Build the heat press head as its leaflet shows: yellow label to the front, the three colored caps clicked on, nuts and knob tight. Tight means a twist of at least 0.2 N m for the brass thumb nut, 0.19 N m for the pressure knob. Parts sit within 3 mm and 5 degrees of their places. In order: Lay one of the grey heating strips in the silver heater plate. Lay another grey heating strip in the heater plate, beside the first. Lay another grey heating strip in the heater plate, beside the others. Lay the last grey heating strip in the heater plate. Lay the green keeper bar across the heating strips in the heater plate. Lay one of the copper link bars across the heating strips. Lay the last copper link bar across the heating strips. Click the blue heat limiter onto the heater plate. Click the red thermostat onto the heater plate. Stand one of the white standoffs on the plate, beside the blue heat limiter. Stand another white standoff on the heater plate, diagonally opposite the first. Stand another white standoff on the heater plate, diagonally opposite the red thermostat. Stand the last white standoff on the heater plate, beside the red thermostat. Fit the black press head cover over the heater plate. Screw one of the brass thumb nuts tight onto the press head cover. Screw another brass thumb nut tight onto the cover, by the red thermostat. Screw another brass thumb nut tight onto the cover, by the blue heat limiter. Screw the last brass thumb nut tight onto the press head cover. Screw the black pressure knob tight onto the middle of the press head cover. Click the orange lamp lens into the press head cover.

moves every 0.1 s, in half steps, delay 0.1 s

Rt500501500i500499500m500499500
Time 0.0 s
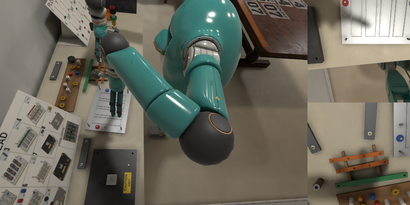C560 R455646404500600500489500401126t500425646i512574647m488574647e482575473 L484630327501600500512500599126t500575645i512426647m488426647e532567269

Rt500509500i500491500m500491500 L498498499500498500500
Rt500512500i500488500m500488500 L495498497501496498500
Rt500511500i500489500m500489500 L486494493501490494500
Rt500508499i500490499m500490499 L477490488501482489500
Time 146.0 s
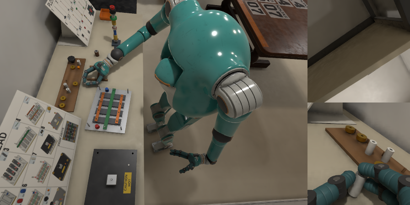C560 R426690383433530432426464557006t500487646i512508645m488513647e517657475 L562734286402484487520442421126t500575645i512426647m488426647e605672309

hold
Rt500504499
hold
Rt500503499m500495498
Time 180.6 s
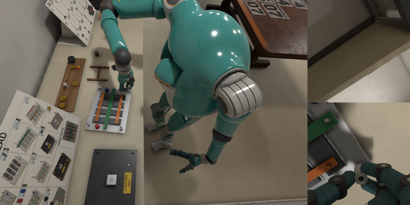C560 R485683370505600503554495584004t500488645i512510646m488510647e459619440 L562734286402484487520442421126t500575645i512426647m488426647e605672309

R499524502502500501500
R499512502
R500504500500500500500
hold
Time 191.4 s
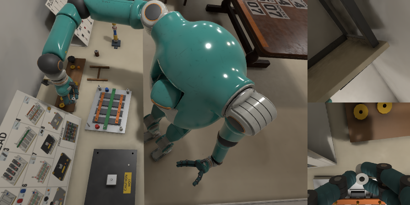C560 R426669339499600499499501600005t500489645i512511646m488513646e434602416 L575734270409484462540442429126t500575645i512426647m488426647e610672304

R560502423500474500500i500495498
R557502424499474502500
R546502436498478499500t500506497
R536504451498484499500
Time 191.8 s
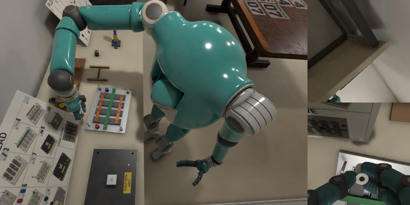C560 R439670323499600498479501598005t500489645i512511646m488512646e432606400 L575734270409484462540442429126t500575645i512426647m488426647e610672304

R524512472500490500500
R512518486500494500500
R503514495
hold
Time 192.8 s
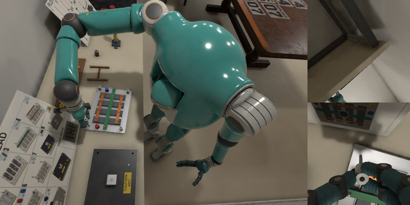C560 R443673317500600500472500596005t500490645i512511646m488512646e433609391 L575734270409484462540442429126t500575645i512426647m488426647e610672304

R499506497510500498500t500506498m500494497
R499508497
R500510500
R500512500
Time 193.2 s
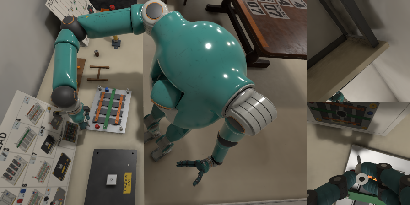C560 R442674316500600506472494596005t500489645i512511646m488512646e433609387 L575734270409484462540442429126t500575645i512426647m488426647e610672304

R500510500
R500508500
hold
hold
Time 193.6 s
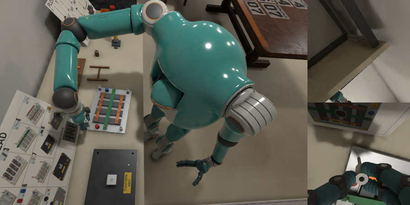C560 R442676316500600506472495596005t500489645i512511646m488512646e433610387 L575734270409484462540442429126t500575645i512426647m488426647e610672304

hold
R500514500
R500528500
R499538502
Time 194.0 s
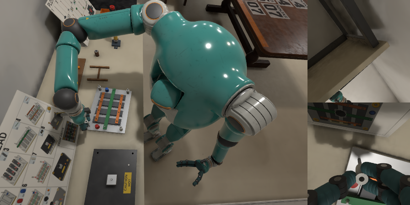C560 R443679316501600506472494596005t500489645i512510646m488512646e433611387 L575734270409484462540442429126t500575645i512426647m488426647e610672304

R499540502
R499538502
R500530500
R501514498
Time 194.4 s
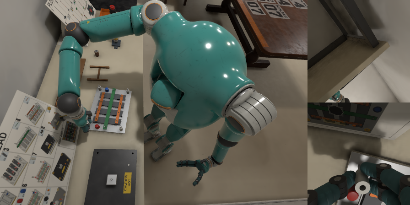C560 R442686317501600506472494596004t500489645i512510646m488512645e434615387 L575734270409484462540442429126t500575645i512426647m488426647e610672304

hold
hold
R502500501
R501502503
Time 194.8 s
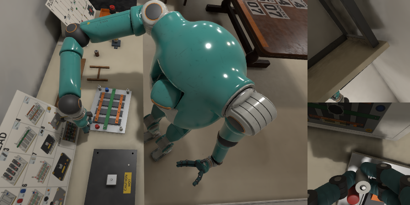C560 R442687316500600506472495596004t500489645i512510646m488512645e435615387 L575734270409484462540442429126t500575645i512426647m488426647e610672304

R501504503m500496499
R502506501t500504498i500498500m500497500
R502506501t500505498i500497500
Ri500496499m500496499
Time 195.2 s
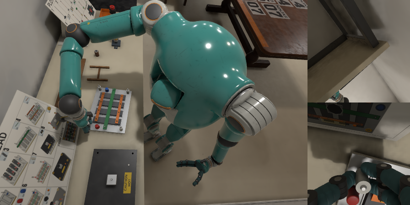C560 R442688317500600506472495596005t500489645i512511646m488512646e435616387 L575734270409484462540442429126t500575645i512426647m488426647e610672304

Rt500506497i500495498
Rt500507497m500495498
Rt500505498i500497499m500496499
Rt500502500i500499500m500499500
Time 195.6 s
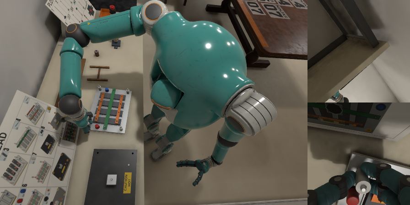C560 R442688317500600506472495596004t500489645i512510646m488512646e435616387 L575734270409484462540442429126t500575645i512426647m488426647e610672304

Rt500499500i500501500m500501500
Rt500498500i500502500m500502500
Rt500497500i500503500m500503500
R500500500m500503500
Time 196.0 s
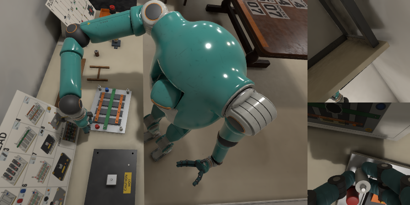C560 R443688317500600506472495596008t500487645i512512647m488513646e435616387 L575734270409484462540442429126t500575645i512426647m488426647e610672304

Ri500502500m500501500
hold
Rt500499500m500499500
hold
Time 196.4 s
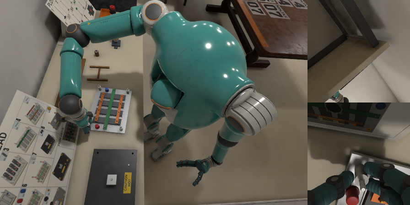C560 R443688317501600506472495596012t500486646i512514647m488515646e435616387 L575734270409484462540442429126t500575645i512426647m488426647e610672304

Rt500499500
Rt500499500m500501500
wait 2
Rt500492500i500508500m500508500
Rt500483500i500517500m500516500
Rt500480500i500521500m500520500
hold
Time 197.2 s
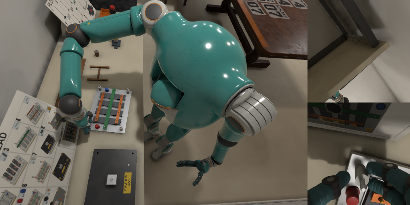C560 R443688317500600506472495596026t500478646i512520647m488521646e435616387 L575734270409484462540442429126t500575645i512426647m488426647e610672304

hold
Ri500503500
hold
hold
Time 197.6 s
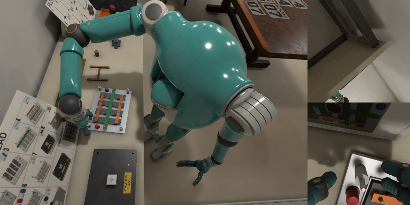C560 R443688317500600506472495596056t500463646i512536647m488536646e435616387 L575734270409484462540442429126t500575645i512426647m488426647e610672304

R500498500
hold
R500492500
R500478500
R501460498
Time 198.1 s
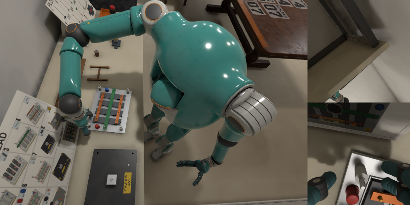C560 R442686317500600506472494596056t500463646i512536647m488536646e435616387 L575734270409484462540442429126t500575645i512426647m488426647e610672304

R502446496500502500500
R506444488500504500500
R519454472500506500500
R532468451500506500500
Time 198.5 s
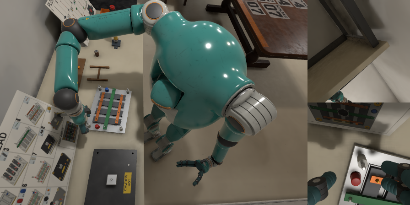C560 R444674314500600505475495597056t500463646i512536647m488536646e434610385 L575734270409484462540442429126t500575645i512426647m488426647e610672304

R544478428498508499500
R550486416497510501500
R553494410497512501500
R555500411497512501500
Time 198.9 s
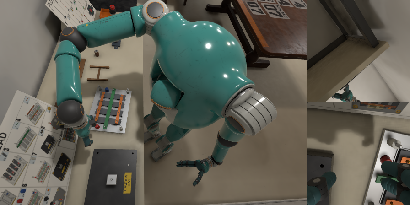C560 R455671297501600504482496598056t500463646i512536647m488536646e438610367 L575734270409484462540442429126t500575645i512426647m488426647e610672304

R555500411496510503500
R555500411496510503500
R553500410496510500500
R553500410496510500500
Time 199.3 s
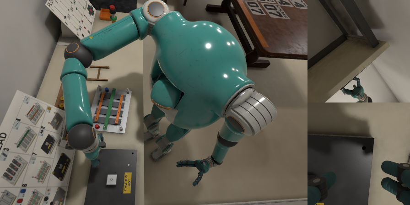C560 R467671277500600502490498599056t500463646i512536647m488536646e448610349 L575734270409484462540442429126t500575645i512426647m488426647e610672304

R551500414496510503500
R547500423496510503500
R540502435497508501500
R528508454497506501500
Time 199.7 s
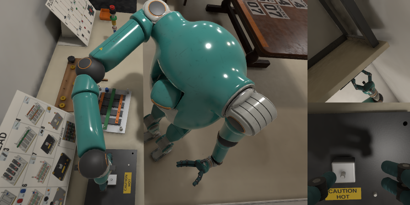C560 R477671261500600501497499600056t500463646i512536647m488536646e462609333 L575734270409484462540442429126t500575645i512426647m488426647e610672304

R516516474
R506518489
hold
hold
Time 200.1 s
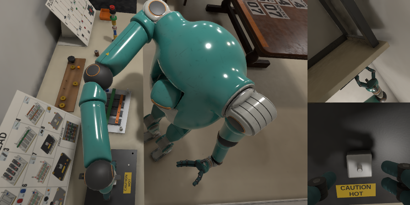C560 R479674257499600500498500600056t500463646i512536647m488536646e467609331 L575734270409484462540442429126t500575645i512426647m488426647e610672304

R500500500
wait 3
R500506500
R502516501
R502530501
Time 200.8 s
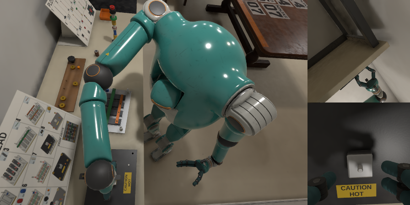C560 R479675257499600500498500600056t500463646i512536647m488536646e467610331 L575734270409484462540442429126t500575645i512426647m488426647e610672304

R500540500
R500540500
R502532501498500499500
R500520500
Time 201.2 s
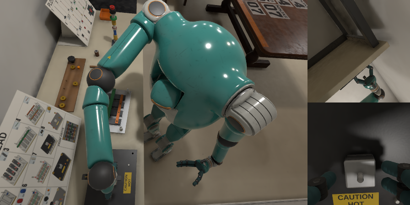C560 R480682257499600500498500600056t500463646i512536647m488536646e468614330 L575734270409484462540442429126t500575645i512426647m488426647e610672304

R500508500
R500502500
hold
hold
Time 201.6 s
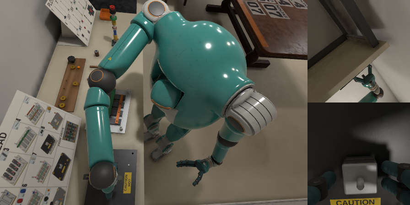C560 R480685257500600499498501600056t500463646i512536647m488536646e469615331 L575734270409484462540442429126t500575645i512426647m488426647e610672304

Rt500505500i500495500m500495500
hold
Rt500505500i500495500
Rt500505500i500495500m500495500
Rt500505500i500495500m500495500
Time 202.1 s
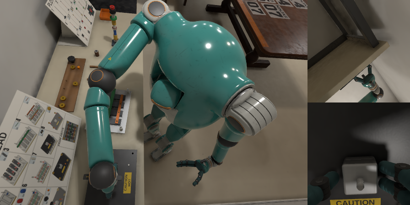C560 R480685257500600499498501600047t500467646i512532647m488532646e469615331 L575734270409484462540442429126t500575645i512426647m488426647e610672304

Rt500506500i500495500
Rt500506500i500498500m500496500
Rt500506500i500500499m500501500
Rt500505499i500495499m500497500
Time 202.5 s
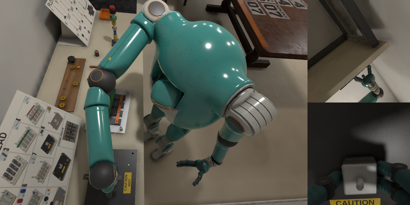C560 R480685257500600499498501600037t500474646i512529647m488529647e469615331 L575734270409484462540442429126t500575645i512426647m488426647e610672304

Rt500515494i500486496m500488497
Rt500525489i500478493m500479493
Rt500528487i500476492m500477492
R500492500i500476493m500477493
R500478500
R499456506
